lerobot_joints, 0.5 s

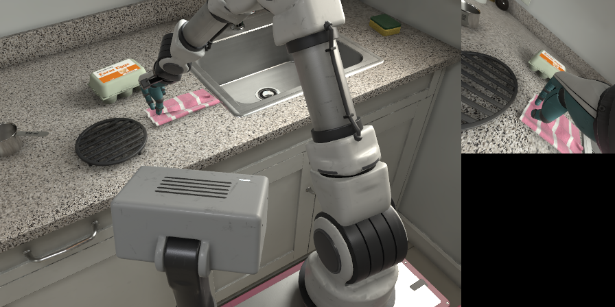R joints 6 28 19 109 -53 9 47, 901 14 956, 3 1 -100, 98 17 3, 4, tips 15 34 124, 16 60 125, 7 44 74, -10 41 66. Camera -6 271 1625, 65 -34 -68, -49 -87 -4
{"j1.pos": 5.8, "j2.pos": 27.8, "j3.pos": 18.5, "j4.pos": 108.7, "j5.pos": -52.5, "j6.pos": 8.7, "j7.pos": 47.4, "grip.pos": 4, "thumb_x.pos": 14.9, "thumb_y.pos": 33.6, "thumb_z.pos": 124.3, "index_x.pos": 15.8, "index_y.pos": 60.5, "index_z.pos": 125.2, "middle_x.pos": 6.5, "middle_y.pos": 43.7, "middle_z.pos": 73.9, "ring_x.pos": -10.0, "ring_y.pos": 40.6, "ring_z.pos": 65.7}

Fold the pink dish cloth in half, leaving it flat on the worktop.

{"j1.pos": 5.9, "j2.pos": 27.7, "j3.pos": 18.5, "j4.pos": 108.9, "j5.pos": -52.5, "j6.pos": 8.7, "j7.pos": 47.2, "grip.pos": 4, "thumb_x.pos": 14.9, "thumb_y.pos": 33.0, "thumb_z.pos": 124.7, "index_x.pos": 15.4, "index_y.pos": 61.0, "index_z.pos": 125.3, "middle_x.pos": 6.5, "middle_y.pos": 43.7, "middle_z.pos": 73.8, "ring_x.pos": -10.1, "ring_y.pos": 40.5, "ring_z.pos": 65.4}
